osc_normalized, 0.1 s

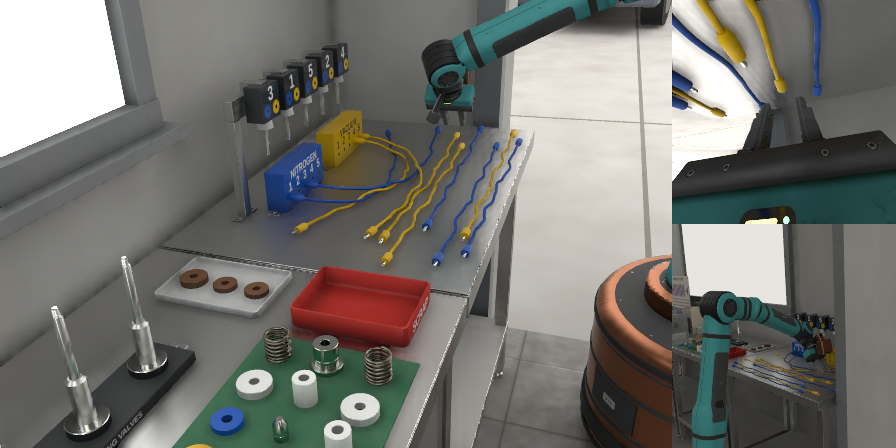R 677 88 859, 12 -63 -76, 98 18 0, 30. Camera 93 1573 1349, 49 -76 -44, -85 -52 -6

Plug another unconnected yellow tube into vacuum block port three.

[0.000, 0.000, 0.000, 0.000, 0.000, 0.000, 0.45]
